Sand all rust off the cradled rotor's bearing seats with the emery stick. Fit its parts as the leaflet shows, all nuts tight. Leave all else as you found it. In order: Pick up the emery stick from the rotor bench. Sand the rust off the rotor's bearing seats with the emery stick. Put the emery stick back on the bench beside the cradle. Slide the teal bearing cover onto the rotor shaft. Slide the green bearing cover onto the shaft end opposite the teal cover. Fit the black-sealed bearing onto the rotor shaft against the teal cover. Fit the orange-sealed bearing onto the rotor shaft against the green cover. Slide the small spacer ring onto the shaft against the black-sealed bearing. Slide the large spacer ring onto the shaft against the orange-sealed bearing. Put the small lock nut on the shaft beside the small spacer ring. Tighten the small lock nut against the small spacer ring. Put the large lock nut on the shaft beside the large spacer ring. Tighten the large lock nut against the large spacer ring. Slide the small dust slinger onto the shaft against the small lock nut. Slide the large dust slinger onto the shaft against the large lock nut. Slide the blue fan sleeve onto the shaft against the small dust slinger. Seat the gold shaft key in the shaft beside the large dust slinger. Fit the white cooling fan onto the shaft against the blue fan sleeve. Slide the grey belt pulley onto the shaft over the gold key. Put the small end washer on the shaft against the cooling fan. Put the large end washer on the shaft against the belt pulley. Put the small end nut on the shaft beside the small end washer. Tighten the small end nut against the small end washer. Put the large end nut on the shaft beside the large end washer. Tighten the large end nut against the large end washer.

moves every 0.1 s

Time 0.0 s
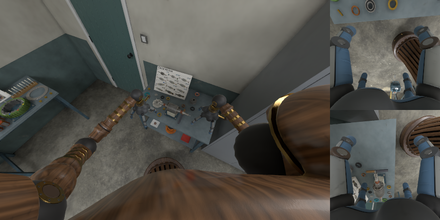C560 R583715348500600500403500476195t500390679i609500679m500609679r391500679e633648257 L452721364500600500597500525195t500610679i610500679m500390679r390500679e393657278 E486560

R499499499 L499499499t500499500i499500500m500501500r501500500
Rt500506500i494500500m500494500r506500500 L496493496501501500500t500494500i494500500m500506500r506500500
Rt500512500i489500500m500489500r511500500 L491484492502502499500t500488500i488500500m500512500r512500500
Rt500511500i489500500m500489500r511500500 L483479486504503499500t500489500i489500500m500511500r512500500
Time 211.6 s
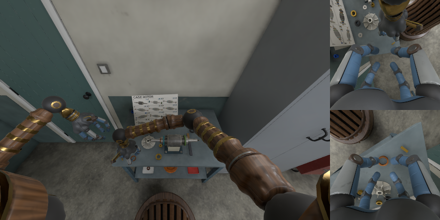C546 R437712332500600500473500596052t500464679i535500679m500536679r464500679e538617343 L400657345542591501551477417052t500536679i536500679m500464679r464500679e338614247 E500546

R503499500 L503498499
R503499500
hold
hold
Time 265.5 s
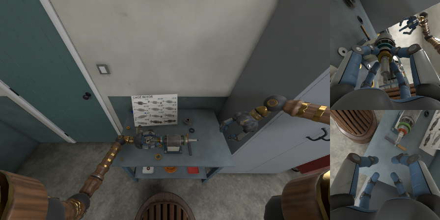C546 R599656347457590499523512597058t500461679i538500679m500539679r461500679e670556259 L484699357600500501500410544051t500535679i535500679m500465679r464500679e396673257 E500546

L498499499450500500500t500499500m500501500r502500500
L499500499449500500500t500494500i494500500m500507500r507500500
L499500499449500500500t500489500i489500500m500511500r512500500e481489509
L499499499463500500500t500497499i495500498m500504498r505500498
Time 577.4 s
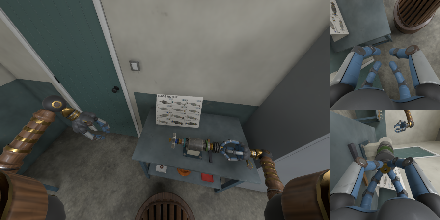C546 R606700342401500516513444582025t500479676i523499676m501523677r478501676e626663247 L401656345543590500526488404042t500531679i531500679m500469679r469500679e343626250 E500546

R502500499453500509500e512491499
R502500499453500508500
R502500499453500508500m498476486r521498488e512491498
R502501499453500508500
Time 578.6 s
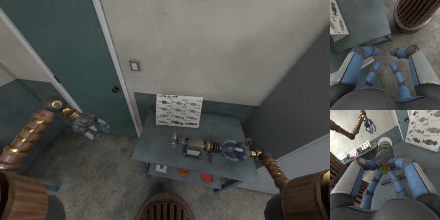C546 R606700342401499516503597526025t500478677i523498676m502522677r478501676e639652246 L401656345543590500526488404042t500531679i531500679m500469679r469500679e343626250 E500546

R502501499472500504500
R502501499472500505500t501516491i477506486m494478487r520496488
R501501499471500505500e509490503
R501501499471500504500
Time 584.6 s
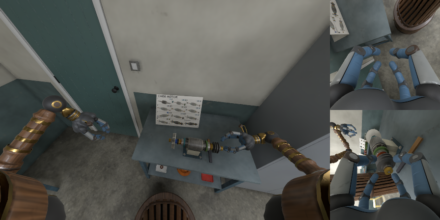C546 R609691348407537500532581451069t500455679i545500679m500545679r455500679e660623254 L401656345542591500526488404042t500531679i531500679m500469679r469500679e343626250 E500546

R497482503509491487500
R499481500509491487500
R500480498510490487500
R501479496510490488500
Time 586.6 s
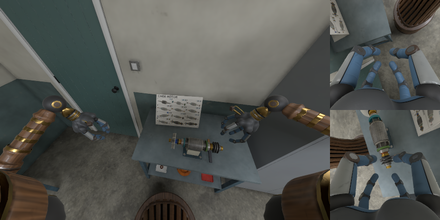C546 R599656348458591500587541528069t500455679i545500679m500545679r455500679e672578254 L401656345542591500526488404042t500531679i531500679m500469679r469500679e343626250 E500546

hold
hold
hold
hold
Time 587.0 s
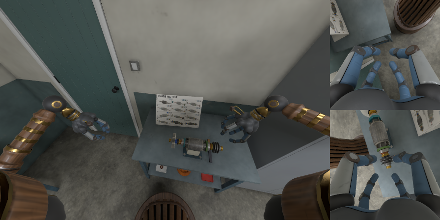C546 R599656348458591500587541528069t500455679i545500679m500545679r455500679e672578254 L401656345543591500526488404042t500531679i531500679m500469679r469500679e343626250 E500546

hold
hold
hold
hold
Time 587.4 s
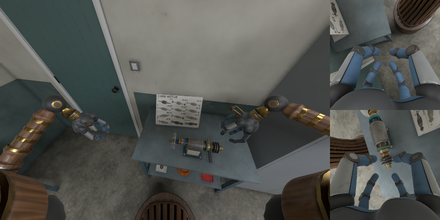C546 R599656348458591500587541528069t500455679i545500679m500545679r455500679e672578254 L401656345543591500526488404042t500531679i531500679m500469679r469500679e343626250 E500546

done
